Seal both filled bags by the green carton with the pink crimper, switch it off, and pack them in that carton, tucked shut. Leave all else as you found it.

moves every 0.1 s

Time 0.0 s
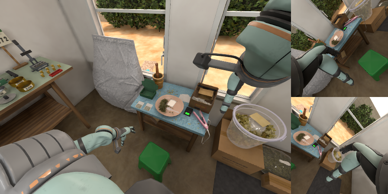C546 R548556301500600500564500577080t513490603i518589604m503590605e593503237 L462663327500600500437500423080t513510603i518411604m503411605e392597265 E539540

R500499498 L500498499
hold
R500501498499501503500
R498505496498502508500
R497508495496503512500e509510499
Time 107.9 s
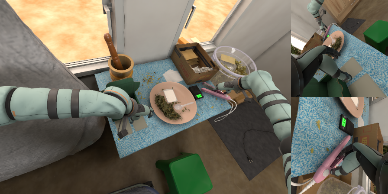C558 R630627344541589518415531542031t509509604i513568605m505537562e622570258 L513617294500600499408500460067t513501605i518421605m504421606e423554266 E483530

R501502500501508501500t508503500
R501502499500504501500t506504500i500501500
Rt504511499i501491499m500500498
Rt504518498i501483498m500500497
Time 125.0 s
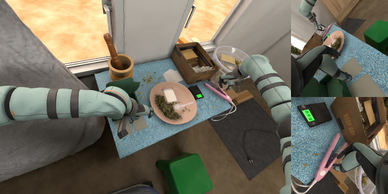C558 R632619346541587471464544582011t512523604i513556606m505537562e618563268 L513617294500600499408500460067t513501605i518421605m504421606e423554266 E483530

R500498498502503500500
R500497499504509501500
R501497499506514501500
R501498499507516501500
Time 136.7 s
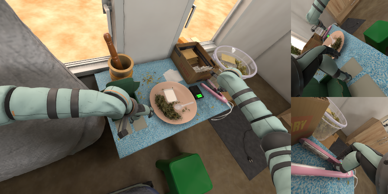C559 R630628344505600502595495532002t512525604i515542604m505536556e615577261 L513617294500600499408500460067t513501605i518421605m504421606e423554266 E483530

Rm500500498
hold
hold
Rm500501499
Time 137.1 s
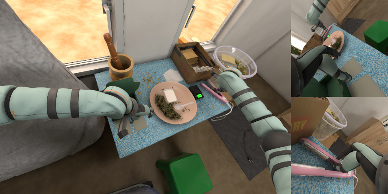C559 R630628344505600502595495532002t512525604i515542604m505537553e615577261 L513617294500600499408500460067t513501605i518421605m504421606e423554266 E483530

hold
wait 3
R500497499
Re499497504
hold
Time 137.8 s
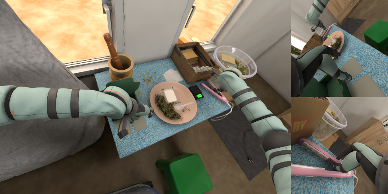C559 R630628345505600502595495532002t512525604i515542604m505537553e616576261 L513617294500600499408500460067t513501605i518421605m504421606e423554266 E483530

hold
hold
hold
hold
hold
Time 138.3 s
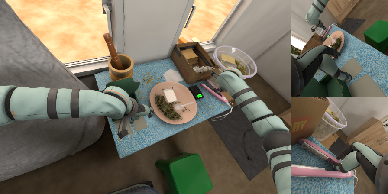C559 R630628345505600502595495532002t512525604i515542604m505537553e616576262 L513617294500600499408500460067t513501605i518421605m504421606e423554266 E483530

R499497500500494500500
R498498502500487500500
R497498504500485500500
R497498504500485500500
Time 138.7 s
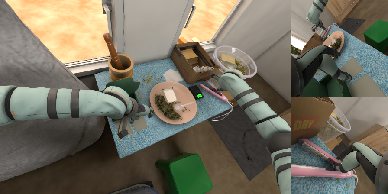C558 R629628346505600502589495546002t511525604i515542604m505537553e618574260 L513617294500600499408500460067t513501605i518421605m504421606e423554266 E483530

R498498505501485500500
R497498506501486500500t504521493i504480489
R498498503500491500500t501508498i501493497
Rt500499500i500501500
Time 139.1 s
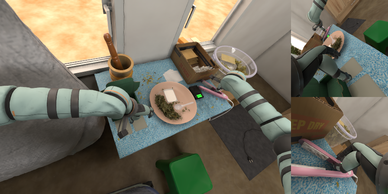C558 R628629349504600503578495562003t511524604i514543604m505537553e620572259 L513617294500600499408500460067t513501605i518421605m504421606e423554266 E483530

Rt500499500i500501500
Rt500498500i500501500
Rt500498500i500502500
Rt501497500i500503500
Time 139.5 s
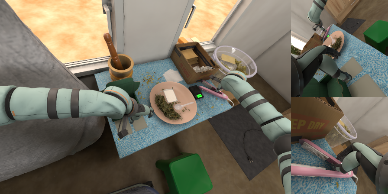C559 R629629348504600503578495562006t511522604i514545604m505537553e620572259 L513617294500600499408500460067t513501605i518421605m504421606e423554266 E483530

Rt501497500
Rt501497500
hold
Rt500498499
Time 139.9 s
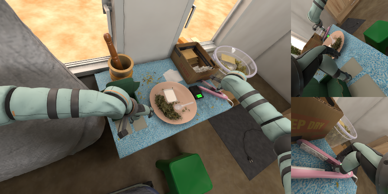C558 R629629348504600503578495562010t512519604i514548604m505537553e620572259 L513617294500600499408500460067t513501605i518421605m504421606e423554266 E483530

hold
hold
hold
R499496499
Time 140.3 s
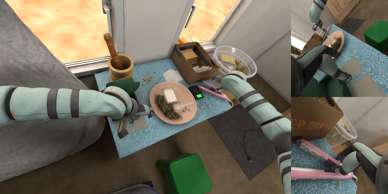C559 R629629348504600503578495562011t512518603i514548605m505537553e620572259 L513617294500600499408500460067t513501605i518421605m504421606e423554266 E483530

R498488498
R498480497500499500500
R499477497499495499500t500502501i499504500m500500502
R499479497498490498500t501505501i499506500m500498503
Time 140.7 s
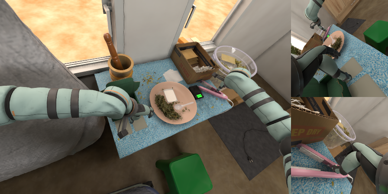C559 R628623348504600503577495564012t512518603i514548605m505537553e622569257 L513617294500600499408500460067t513501605i518421605m504421606e423554266 E483530

R499485498498486497500t501505501m500499505
R499491498497483497500t501499501i499509501
R499495498496482497500t500492501i499513501
R499496497497482496500t500486501i499516501m500500502
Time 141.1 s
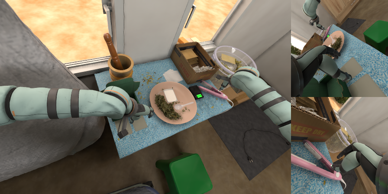C558 R628618347509600499558495582016t513519604i513559605m505536558e626564255 L513617294500600499408500460067t513501605i518421605m504421606e423554266 E483530

R499496497497482496500i500512500m500500502
R499496497497482497500t500493500m500500503
R499496498497482497500
R499497498496482497500
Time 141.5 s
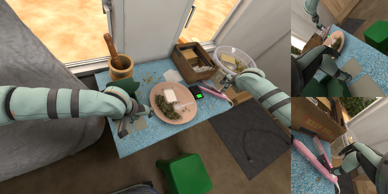C558 R628618347515599498532497595032t512508605i513571605m505536561e628560253 L513617294500600499408500460067t513501605i518421605m504421606e423554266 E483530

R499497497496482497500
R499497497497482497500
R499496497497482497500
R499497497497482497500
